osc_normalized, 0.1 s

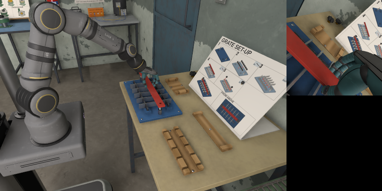R 509 149 933, 0 0 -100, 100 -1 0, 25, tips 12 21 105, 20 58 105, 5 58 105. Base. Camera 260 -593 1408, 23 79 -57, 96 -28 -1

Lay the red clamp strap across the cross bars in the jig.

[0.000, -0.003, -0.022, 0.000, 0.000, 0.000, 0.76, 0.000, 0.000, 0.000, 0.000, 0.000, 0.000, 0.000, 0.000, 0.000, 0.000, 0.000, 0.000]
